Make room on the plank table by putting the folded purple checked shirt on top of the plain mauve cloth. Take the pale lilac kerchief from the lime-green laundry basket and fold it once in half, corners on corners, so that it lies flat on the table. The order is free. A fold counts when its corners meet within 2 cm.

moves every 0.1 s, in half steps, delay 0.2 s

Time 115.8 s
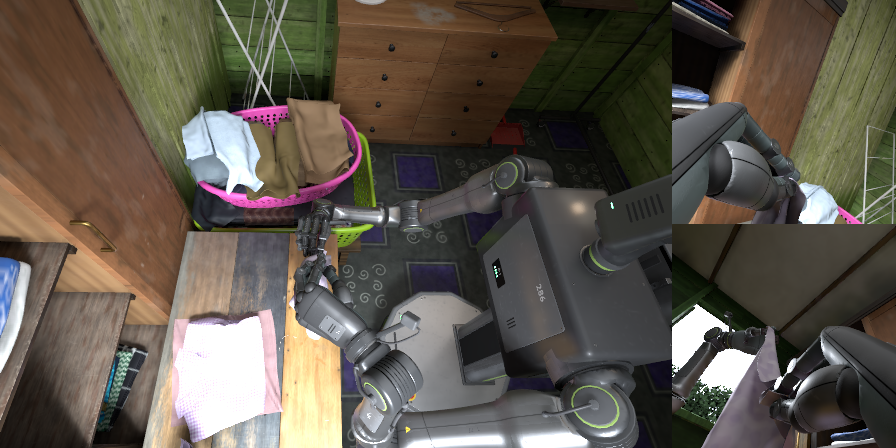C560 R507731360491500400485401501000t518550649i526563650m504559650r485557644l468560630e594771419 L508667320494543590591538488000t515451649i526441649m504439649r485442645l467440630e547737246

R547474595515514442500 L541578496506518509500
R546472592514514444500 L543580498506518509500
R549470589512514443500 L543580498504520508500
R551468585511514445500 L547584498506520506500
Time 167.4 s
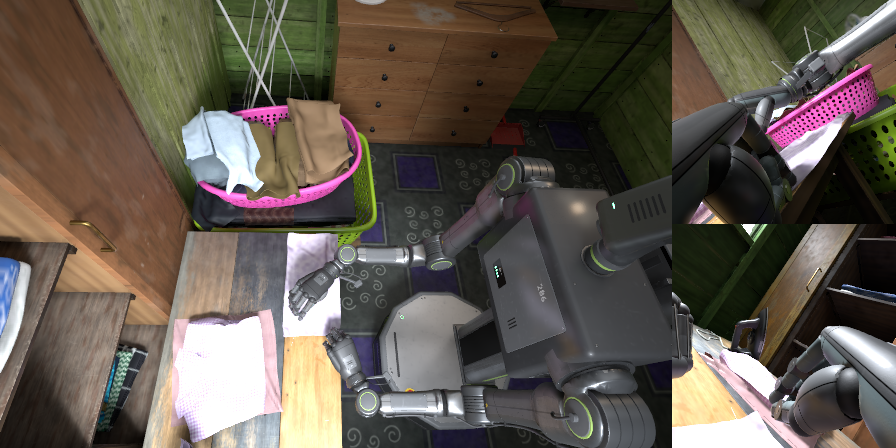C560 R495802333454571446450429450000t517550648i526562649m505560649r485561645l467563630e613782384 L527817322471569566534572440000t525448596i520443648m507448588r488452579l474454571e629783266

L492496497
L491496499
L492498497
L494496498
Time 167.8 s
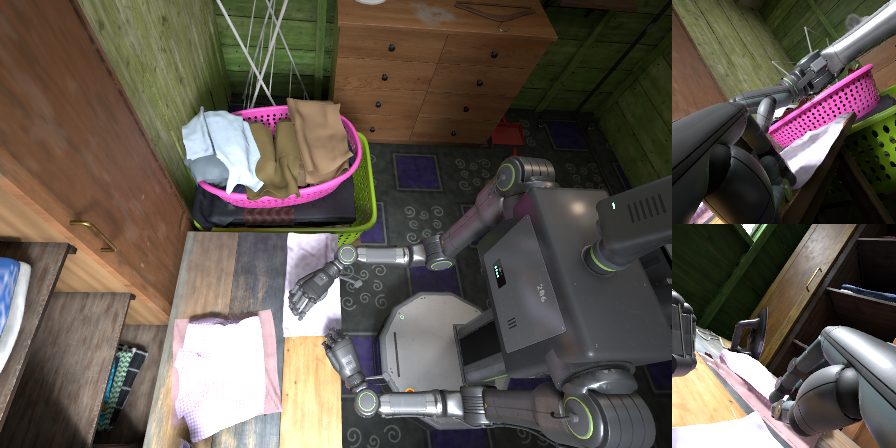C560 R495802333454571446450429450000t517550648i526562649m505560649r485561645l467563630e613782384 L526817321471569566534572440000t525448596i520443648m507448588r488452579l474454571e628783265

hold
hold
hold
hold
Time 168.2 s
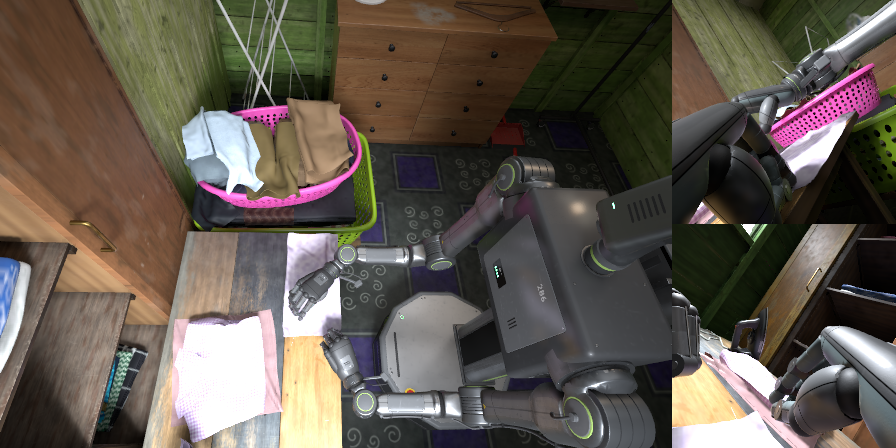C560 R495802333454571446450429450000t517550648i526562649m505560649r485561645l467563630e613782384 L525816321471569566534572440000t525448596i520443648m507448588r488452579l474454571e627783265

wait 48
Rt501502499i500499500
Rt503501499i500506502m500502501
Rt533517492i504541504m499519507r499512504l499503501
Rt552533478i508579489m498564506r495547506l492518503
Rt548547462i505586471m500600485r494581492l483546496
Rt520551453i502563464m502585473r497583475l485566480
Rt494542460m502549472r499558468l494553476
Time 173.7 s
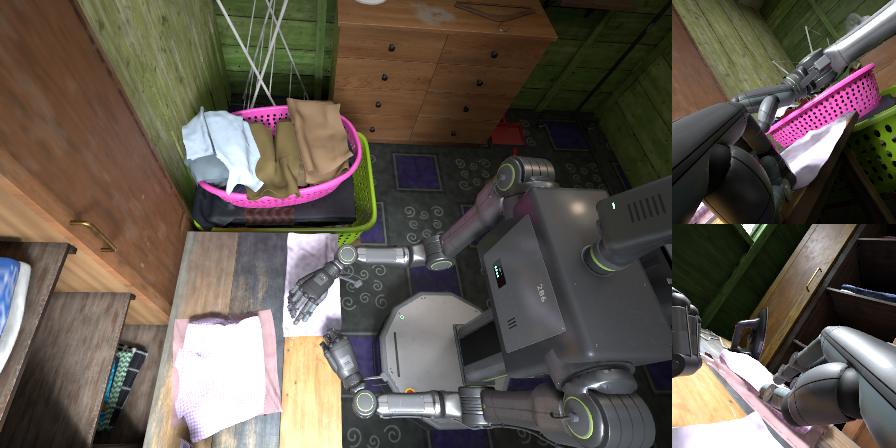C560 R495802333454571446450429450024t562574634i532623649m503607658r481595652l462577632e613782384 L525816321471569566534572440000t525448596i520443648m507448588r488452579l474454571e627783265

Rt496520478i500514485m501516487r500525480l496526483
Rt497506495i497496504m500501499r500509491l500508493
Rt501489509i490465526m499468518r501486511l500499500
Rt490471516i488427533m500407513r504434524l507467515
